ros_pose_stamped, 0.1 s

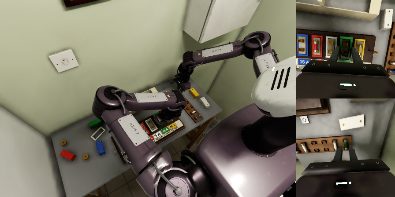R 514 -218 908, 0 0 -100, 100 1 0, 20. L 402 14 932, 36 0 -93, 0 -100 0, 39. Base. Camera 83 298 1734, 48 -30 -82, -51 -86 2
right_pose: {position: {x: 0.5135, y: -0.2182, z: 0.9083}, orientation: {x: -0.704, y: -0.711, z: -0.001, w: 0.002}}
right_gripper: {position: 0.0198}
left_pose: {position: {x: 0.4016, y: 0.0141, z: 0.9319}, orientation: {x: -0.983, y: 0.000, z: -0.181, w: 0.002}}
left_gripper: {position: 0.0390}
base: {forward: 0.0000, left: 0.0000, turn_left: 0.000}

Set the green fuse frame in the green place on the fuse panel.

right_pose: {position: {x: 0.5127, y: -0.2184, z: 0.9024}, orientation: {x: -0.704, y: -0.711, z: -0.001, w: 0.002}}
left_pose: {position: {x: 0.4020, y: 0.0146, z: 0.9263}, orientation: {x: -0.983, y: 0.000, z: -0.181, w: 0.002}}
left_gripper: {position: 0.0341}
base: {forward: 0.0000, left: -0.0001, turn_left: 0.000}
